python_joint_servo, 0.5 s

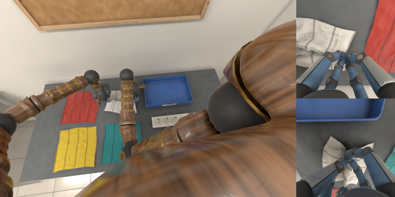R joints -87 37 103 107 -36 -96 -137, 528 -120 880, 0 0 -100, -39 92 0, 0, tips 0 11 173, 14 -1 172, 0 30 176, -14 1 171. L joints 31 63 -109 92 61 -74 3, 609 57 879, 0 0 -100, -39 92 0, 0, tips 0 9 179, 11 1 179, 1 -10 181, -8 -1 183. Torso joints 538. Base. Head -28 64. Camera 92 -27 1761, 38 -20 -90, -46 -89 0
right.servo_j([-1.520, 0.650, 1.797, 1.870, -0.628, -1.673, -2.384])
right.gripper.move(0.000)
right.move_thumb(0.000, 0.011, 0.173)
right.move_index(0.014, -0.001, 0.172)
right.move_middle(0.000, 0.030, 0.176)
right.move_ring(-0.014, 0.001, 0.171)
left.servo_j([0.544, 1.094, -1.906, 1.603, 1.059, -1.290, 0.048])
left.gripper.move(0.000)
left.move_thumb(0.000, 0.009, 0.179)
left.move_index(0.011, 0.001, 0.179)
left.move_middle(0.001, -0.010, 0.181)
left.move_ring(-0.008, -0.001, 0.183)
torso.move(0.538)
base.move(0.000, 0.000, 0.000)
head.move(-0.480, 1.119)

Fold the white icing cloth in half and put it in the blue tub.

right.servo_j([-1.491, 0.732, 1.828, 1.887, -0.703, -1.636, -2.454])
right.move_thumb(0.000, 0.019, 0.167)
right.move_index(0.001, 0.000, 0.164)
right.move_middle(0.000, 0.010, 0.165)
right.move_ring(-0.005, 0.000, 0.165)
left.servo_j([0.550, 1.103, -1.900, 1.624, 1.065, -1.303, 0.056])
left.move_thumb(0.000, -0.013, 0.165)
left.move_index(-0.019, 0.000, 0.158)
left.move_middle(0.000, 0.024, 0.157)
left.move_ring(0.031, 0.000, 0.157)
